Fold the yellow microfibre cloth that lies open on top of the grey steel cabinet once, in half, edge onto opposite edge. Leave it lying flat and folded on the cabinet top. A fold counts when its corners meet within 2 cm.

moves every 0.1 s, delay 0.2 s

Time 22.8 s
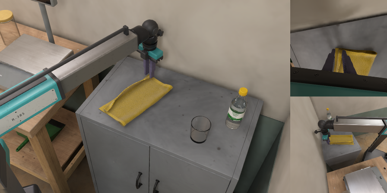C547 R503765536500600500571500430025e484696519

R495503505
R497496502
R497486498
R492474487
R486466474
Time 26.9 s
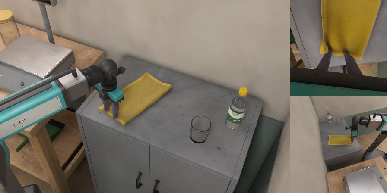C547 R460767476496600503572505431065e442698460

R499502501498500498500
R499502501497500497500
R499502501498500497500
R500502500499500499500
hold
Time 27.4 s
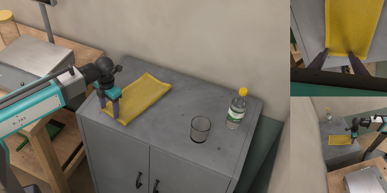C547 R459767477500600500572500431074e440698462

hold
hold
hold
R500494501
R502486503
R510475511
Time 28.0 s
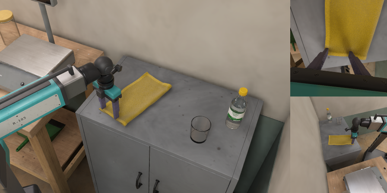C547 R459766477500600499573499431075e439697462

R519468521
R528473531
R533482537
R535489540
R535493540
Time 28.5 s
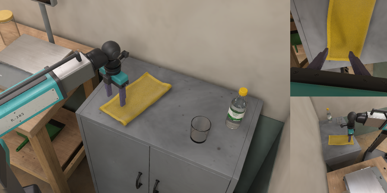C547 R468754487500600499573499431075e447688470

R536497540500500499500
R536500540
R536502540
R536503540
R536506539500500499500
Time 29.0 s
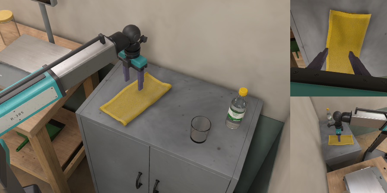C547 R490752510501600498573499431075e470685495

R535510538
R531516534
R525521529
R516524519
R508524510
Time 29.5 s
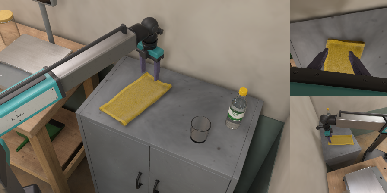C547 R506758527501600498573498431075e485688511

R503518503
R501511500
R500506500
hold
hold
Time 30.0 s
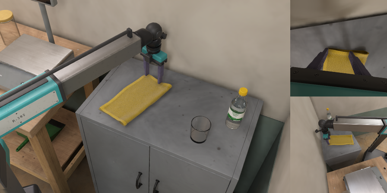C547 R509767531501600498573498431075e489697516

R499496500
R499489499
R498478497
R496468495
R494463492
R492464489
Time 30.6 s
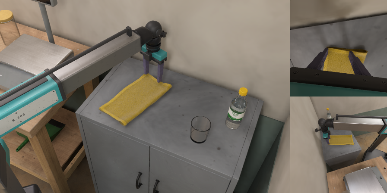C547 R508761530501600499573498431075e488690515

R491465487
R491467487
R491470487
R492475488
R494483491
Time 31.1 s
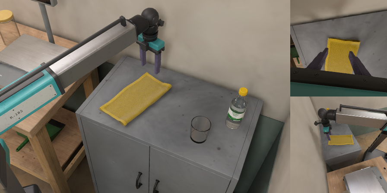C547 R504742524502600499573498431075e484674508

R497490495
R499495498
hold
hold
hold
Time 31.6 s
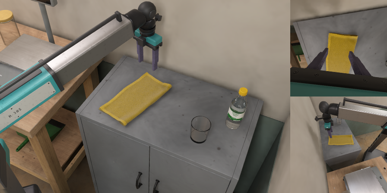C547 R502735521502600499573498431075e482670506

hold
hold
hold
hold
hold
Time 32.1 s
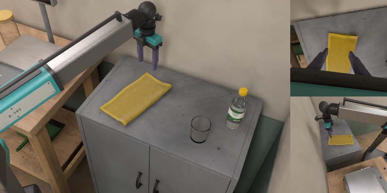C547 R502735521501600499573498431075e482670506

hold
hold
hold
hold
hold
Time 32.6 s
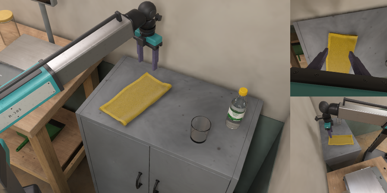C547 R502735521501600498573498431075e482670506

done
